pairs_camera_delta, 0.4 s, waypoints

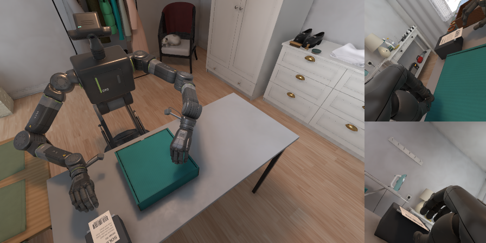R -334 317 669, 50 86 -11, 29 -29 -91, 31, tips 15 24 124, 21 70 125, 4 70 126, -13 70 122, -27 73 109. L -28 162 744, -9 88 47, 34 -42 84, 0, tips 13 -45 122, 22 -51 126, 4 -51 126, -13 -51 122, -28 -52 110. Base. Camera 782, -1 -71 -71

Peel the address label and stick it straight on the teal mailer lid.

R: position x=+4 y=+12 z=-1 rotation rx=-1.3 ry=+0.6 rz=-0.7 grip=+1 thumb thumb_x=+0 thumb_y=-1 thumb_z=+0 index index_x=+0 index_y=+0 index_z=+0 middle middle_x=+0 middle_y=-1 middle_z=+0 ring ring_x=+0 ring_y=+0 ring_z=+0 little little_x=+0 little_y=+0 little_z=+0 | L: position x=+1 y=-3 z=+2 rotation rx=+0.2 ry=+0.2 rz=+0.1 thumb thumb_x=+1 thumb_y=+1 thumb_z=+0 index index_x=+0 index_y=+1 index_z=+0 middle middle_x=+0 middle_y=+1 middle_z=+0 ring ring_x=+0 ring_y=+0 ring_z=+0 little little_x=+0 little_y=+0 little_z=+0 | base forward=+1 left=+0 turn_left=+0.0
